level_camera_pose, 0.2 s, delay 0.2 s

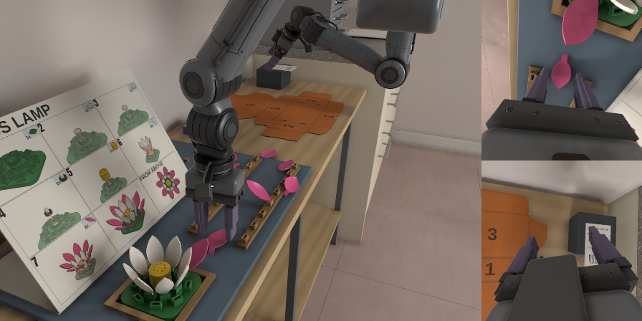R 112 379 1567, -48 79 39, 20 -33 92, 94. L -46 468 628, 0 100 0, -95 0 32, 46. Base. Camera 512, 0 46 89, 100 0 0
R528595642452579539520467592094 L489617407500600500405500532046 B500500500

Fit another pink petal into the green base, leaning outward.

L489617408500600500405500532046
